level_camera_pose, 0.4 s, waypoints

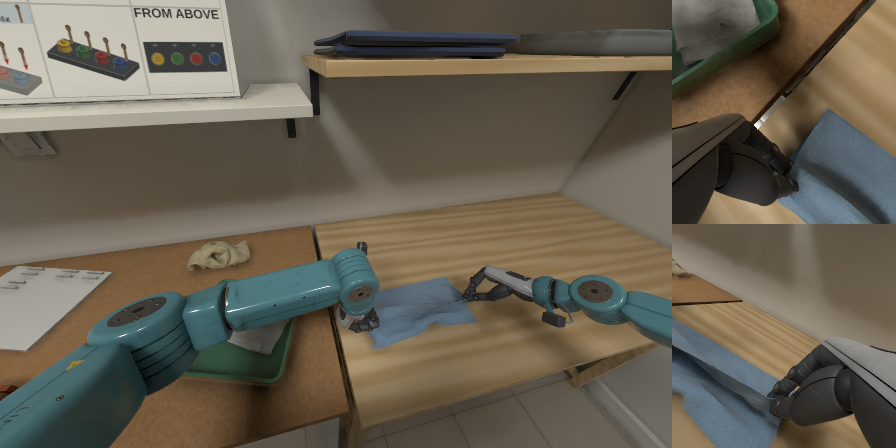R 344 498 337, -40 91 9, -31 -22 93, 0, tips 15 46 124, 22 52 126, 3 46 124. L 87 498 275, 69 70 16, 71 -70 3, 0, tips 14 -44 124, 22 -50 126, 3 -46 125. Base. Head -12 38. Camera 552, 0 62 79, 100 0 0
R586625334460591509469478593000t500500500i500500500m500500500 L522624319569570516571430503000t500500500i500500500m500500500 B500500500 E500500

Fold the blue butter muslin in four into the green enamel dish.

R587630330459590512470475592000t505528486i496477489m502493496 L523630315569570517571430502000t506472486i497521489m501508495 E499500
